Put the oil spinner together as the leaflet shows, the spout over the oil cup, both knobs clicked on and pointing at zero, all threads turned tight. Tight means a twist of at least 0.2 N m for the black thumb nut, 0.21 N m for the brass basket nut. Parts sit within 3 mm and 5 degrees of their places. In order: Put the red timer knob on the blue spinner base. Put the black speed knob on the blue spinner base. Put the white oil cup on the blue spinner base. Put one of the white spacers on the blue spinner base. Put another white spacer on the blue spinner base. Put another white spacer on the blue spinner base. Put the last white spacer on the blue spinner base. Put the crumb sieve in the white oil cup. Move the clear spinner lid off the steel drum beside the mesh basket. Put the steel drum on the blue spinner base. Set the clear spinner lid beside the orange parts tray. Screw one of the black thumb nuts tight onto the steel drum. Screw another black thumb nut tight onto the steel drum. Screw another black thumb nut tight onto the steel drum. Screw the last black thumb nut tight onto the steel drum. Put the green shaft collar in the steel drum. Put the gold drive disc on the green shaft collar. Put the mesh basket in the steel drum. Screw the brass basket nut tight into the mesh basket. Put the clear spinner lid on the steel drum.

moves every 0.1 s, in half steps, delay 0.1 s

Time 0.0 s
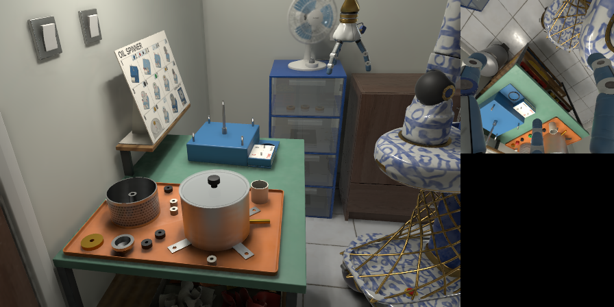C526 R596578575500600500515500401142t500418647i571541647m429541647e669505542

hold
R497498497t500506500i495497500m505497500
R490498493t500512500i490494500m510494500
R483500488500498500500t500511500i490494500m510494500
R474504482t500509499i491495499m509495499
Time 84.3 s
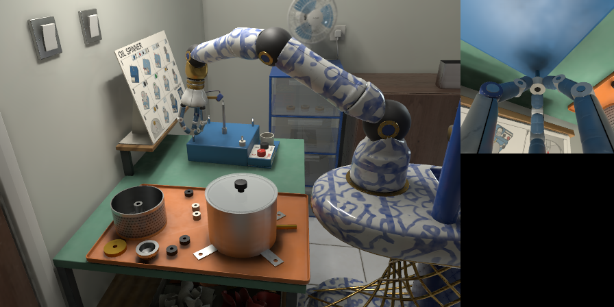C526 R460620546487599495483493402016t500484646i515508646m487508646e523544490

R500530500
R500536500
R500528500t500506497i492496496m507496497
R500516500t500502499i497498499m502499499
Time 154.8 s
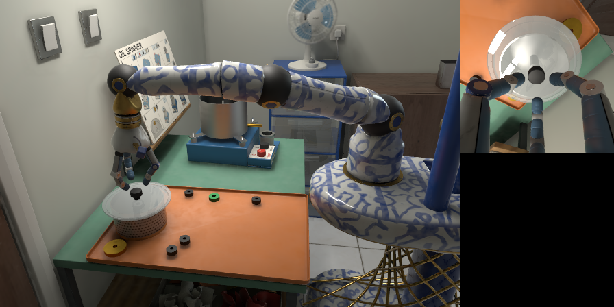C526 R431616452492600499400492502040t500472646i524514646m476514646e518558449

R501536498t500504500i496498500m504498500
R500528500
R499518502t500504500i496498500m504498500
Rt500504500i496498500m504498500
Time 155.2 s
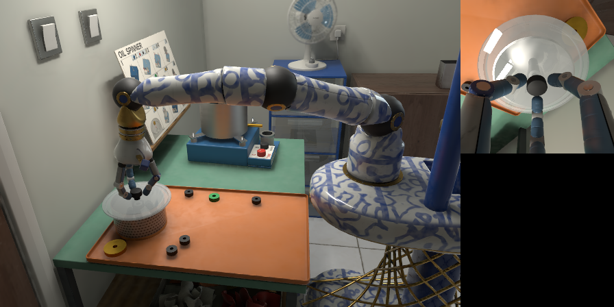C526 R431622452490599500401490502032t500475646i521512646m479512646e519558446

Rt500504500i496498500m504498500
Rt500504500i496497500m504498500
Rt500499500i501500500m504497500
Rt500501500i499499500m500499500
Rt500507497i491494496m507496496
Rt500513495i485491492m513493493
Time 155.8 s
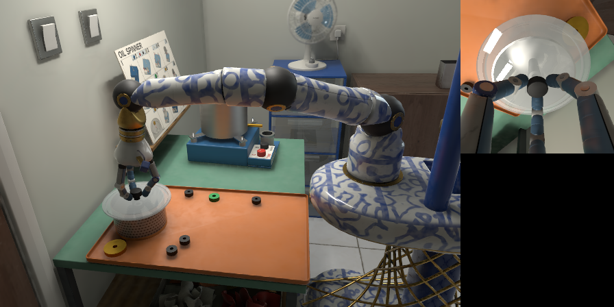C526 R431623452490599500401490502025t500478646i518511647m483510646e519558446

Ri485491492m514492493
R503490499
R507474498
R522460496m512493493
R546454493
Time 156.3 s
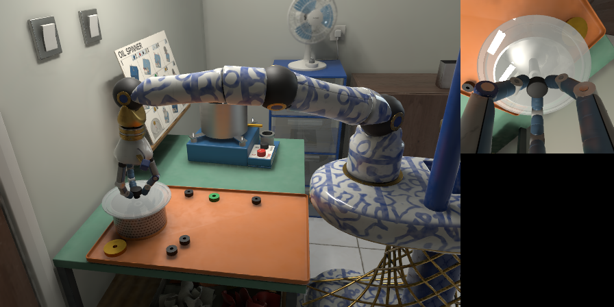C526 R432619452490599500401490502024t500479646i517511646m484509646e521555445

R573460487t500513494i484490491m514492492e567432446
R597476484502500501500t500515493i482489490m516491491
R610490482t500516493i481488489m518490490
R617500482
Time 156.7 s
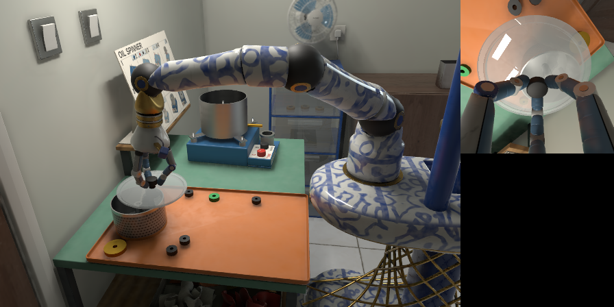C526 R449613449489599500401489502023t500479646i517511646m484509646e538539433

R617508482e598442468
R619514483e596450474
R614520483e591456482
R612530485e583462488
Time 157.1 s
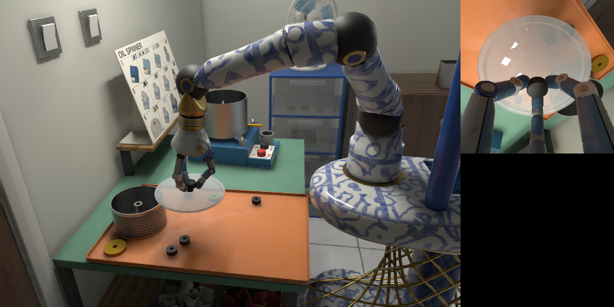C526 R473616445488599500401488502023t500479646i517510646m484509646e558527428

R601546485
R584562486503500499500
R557566491
R531556495
